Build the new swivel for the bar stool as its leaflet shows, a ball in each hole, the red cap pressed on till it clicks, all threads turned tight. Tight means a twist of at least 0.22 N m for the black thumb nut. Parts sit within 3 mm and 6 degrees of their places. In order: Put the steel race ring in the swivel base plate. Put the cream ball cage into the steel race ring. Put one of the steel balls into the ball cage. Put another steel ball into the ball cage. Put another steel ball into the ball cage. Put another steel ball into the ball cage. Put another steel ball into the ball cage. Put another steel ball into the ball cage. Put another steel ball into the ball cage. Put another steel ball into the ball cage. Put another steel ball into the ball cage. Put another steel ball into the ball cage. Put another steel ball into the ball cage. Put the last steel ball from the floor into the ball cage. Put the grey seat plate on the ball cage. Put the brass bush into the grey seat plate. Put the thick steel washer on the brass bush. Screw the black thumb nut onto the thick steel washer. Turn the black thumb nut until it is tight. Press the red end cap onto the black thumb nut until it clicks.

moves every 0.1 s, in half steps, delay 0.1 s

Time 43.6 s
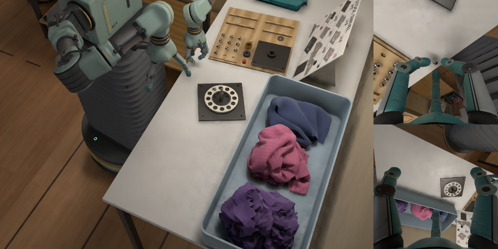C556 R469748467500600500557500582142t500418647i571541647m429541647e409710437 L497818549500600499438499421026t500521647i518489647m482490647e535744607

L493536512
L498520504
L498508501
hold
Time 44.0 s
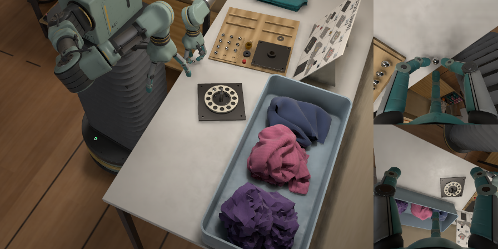C556 R469748467500600500557500582142t500418647i571541647m429541647e409710437 L496824552500600500438499421026t500521647i518489647m482490647e535748608

hold
L500508500
L500518500
L500524500
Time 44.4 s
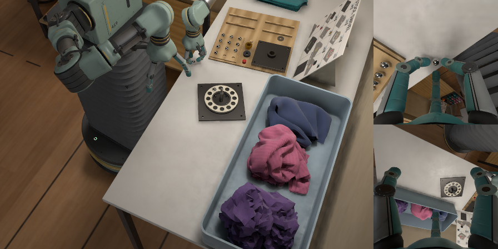C556 R469748467500600500557500582142t500418647i571541647m429541647e409710437 L496826552500600500438500421026t500521647i518489647m482490647e535749607

L498520501
L498512501
hold
L498500501
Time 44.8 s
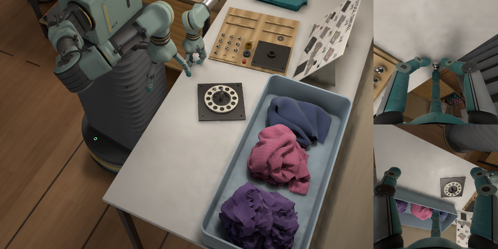C556 R469748467500600500557500582142t500418647i571541647m429541647e409710437 L496829552500600500438500421026t500521647i518489647m482490647e535751607

hold
hold
Lm500499500
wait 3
L499500503t500495500i496503500m504502500
hold
Lt500495500i496503500m504503500
L498500501t500495500i495502500m505503500
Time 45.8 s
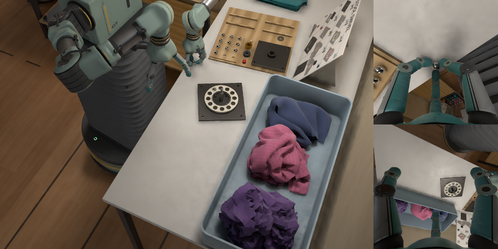C556 R469748467500600500557500582142t500418647i571541647m429541647e409710437 L496829552500600500438500421018t500516647i515492647m485491647e535751607

Lt500495500i495502500
Lt500497500i499500500m501500500
Lt500497498i495503497m505503497
Lt500494496i491505495m509505495
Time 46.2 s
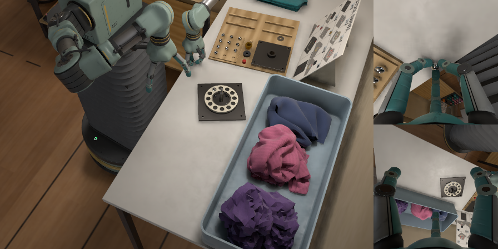C556 R469748467500600500557500582142t500418647i571541647m429541647e409710437 L496829552500600500438500421015t500514647i514492647m486492647e535751607

hold
hold
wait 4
L498490501
L500474500
